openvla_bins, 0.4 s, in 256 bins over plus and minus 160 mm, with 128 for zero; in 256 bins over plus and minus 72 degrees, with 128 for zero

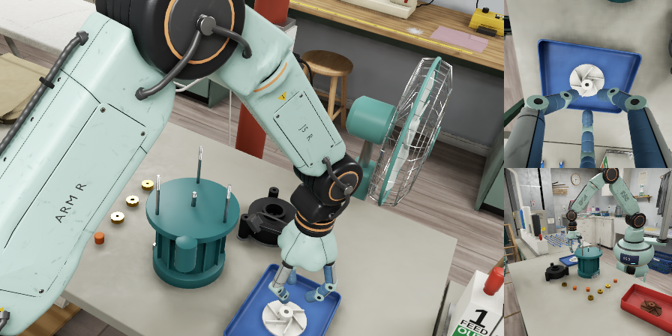R 74 205 851, -13 80 58, 75 -31 59, 33, tips 0 -25 146, 21 12 146, -22 12 146. Base. Camera 733, 13 -81 -58

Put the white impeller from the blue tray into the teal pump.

123 140 137 128 128 128 47 128 130 128 126 126 127 130 127 127 128 128 128
